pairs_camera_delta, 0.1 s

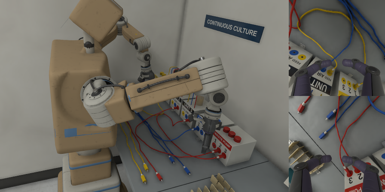R 240 217 838, -12 94 33, 34 -28 90, 23, tips 0 -20 130, 0 19 130. L 37 -29 1284, 16 83 53, -84 -16 51, 24, tips 0 21 130, 0 -20 131. Base. Camera 635, 7 -89 -46

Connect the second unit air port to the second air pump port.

R: position x=-14 y=+4 z=-10 rotation rx=+1.1 ry=+8.9 rz=+3.7 grip=+1 thumb thumb_x=+0 thumb_y=+0 thumb_z=+0 index index_x=+0 index_y=+0 index_z=+0 | L: position x=-28 y=-15 z=+25 rotation rx=+4.1 ry=-8.0 rz=-3.4 grip=+1 thumb thumb_x=+0 thumb_y=+1 thumb_z=+0 index index_x=+0 index_y=-1 index_z=+0 | base forward=+0 left=+0 turn_left=+0.0
